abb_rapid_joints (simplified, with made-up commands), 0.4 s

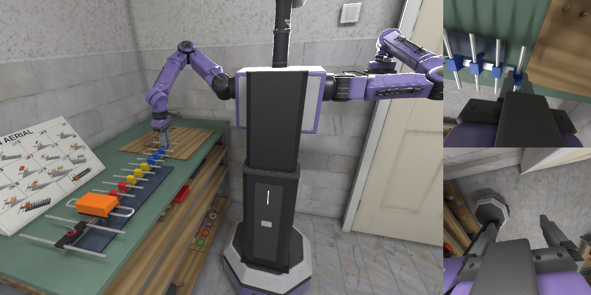R joints 80 104 126 123 -16 -144 79, 322 -442 1066, 0 0 -100, 0 -100 0, 94. L joints 138 44 -113 133 92 -69 -69, -104 498 894, 0 0 -100, 100 3 0, 17. Torso joints 706. Base. Camera -890 -49 1315, 84 29 -45, 29 -95 -5
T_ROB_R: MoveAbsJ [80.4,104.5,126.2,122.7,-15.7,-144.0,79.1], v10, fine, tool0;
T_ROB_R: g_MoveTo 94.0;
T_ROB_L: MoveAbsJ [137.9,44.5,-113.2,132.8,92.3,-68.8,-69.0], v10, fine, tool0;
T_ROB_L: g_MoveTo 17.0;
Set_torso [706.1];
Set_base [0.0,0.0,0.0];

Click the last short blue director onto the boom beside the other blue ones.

T_ROB_L: MoveAbsJ [138.5,45.0,-112.8,133.0,93.2,-68.2,-70.0], v10, fine, tool0;
T_ROB_L: g_MoveTo 0.0;
